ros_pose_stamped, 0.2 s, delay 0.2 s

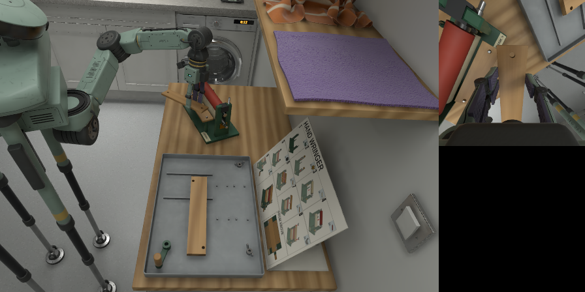R 646 67 187, -13 -11 -99, -79 -59 17, 49. Base. Camera 371 -829 890, 29 64 -71, 93 -35 7
pose: {position: {x: 0.6464, y: 0.0674, z: 0.1875}, orientation: {x: 0.892, y: -0.445, z: -0.036, w: 0.078}}
gripper: {position: 0.0489}
base: {forward: 0.0000, left: 0.0000, turn_left: 0.000}

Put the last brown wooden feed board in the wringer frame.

pose: {position: {x: 0.7256, y: 0.1117, z: 0.2376}, orientation: {x: 0.813, y: -0.569, z: -0.068, w: 0.097}}
gripper: {position: 0.0398}
base: {forward: -0.0001, left: 0.0002, turn_left: 0.000}
